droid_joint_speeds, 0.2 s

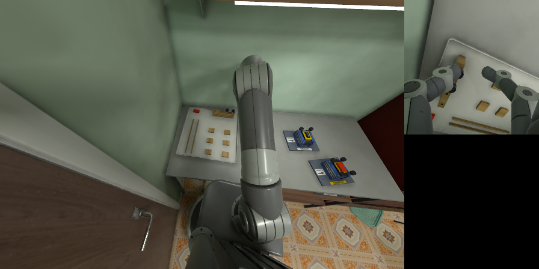R joints -23 51 -28 74 3 73 125, 715 67 141, -3 -2 -100, -89 -46 4, 32, tips 0 -29 176, 30 122 159, 0 27 178, -30 122 159. Torso joints 829. Base. Camera 7 173 834, 52 13 -85, 24 -97 0

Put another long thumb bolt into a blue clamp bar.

[-0.20, 0.11, 0.19, -0.30, -0.18, 0.13, -0.36, 0.79, 0.000, 0.000, 0.000, 0.000, 0.005, -0.004, 0.000, 0.000, 0.000, 0.000, 0.000, 0.000, 0.000, 0.000, 0.000, 0.00]
